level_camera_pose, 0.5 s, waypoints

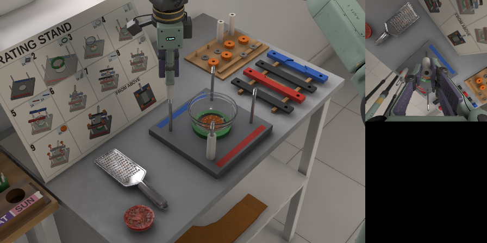R -27 684 884, 0 100 0, -10 0 99, 17. Base. Camera 882, 0 68 73, 100 0 0
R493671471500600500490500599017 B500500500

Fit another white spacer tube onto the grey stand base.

R493674471500600500490500599000
